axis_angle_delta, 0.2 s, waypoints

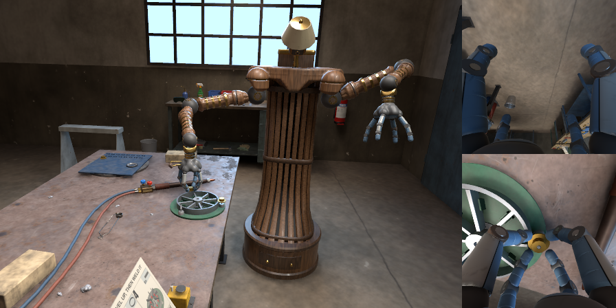R 605 -547 812, 0 0 -100, -98 21 0, 43, tips 0 -31 179, 31 0 179, 0 32 179, -31 0 179. L 551 479 1163, 32 4 -95, -75 62 -23, 195, tips 0 110 179, 110 0 179, 0 -110 179, -110 0 179. Base. Camera 2243 -30 1571, -94 -16 -31, -18 98 3

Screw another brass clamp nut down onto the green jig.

right position: 0.0 0.0 0.0; rotation: 0.00 0.01 1.00 10.0; gripper: 2.9; thumb: 0.0 0.8 0.0; index: -0.8 0.0 0.0; middle: 0.0 -0.9 0.0; ring: 0.8 0.0 0.0
left position: 0.0 0.0 0.0
base: 0.1 0.0 0.0
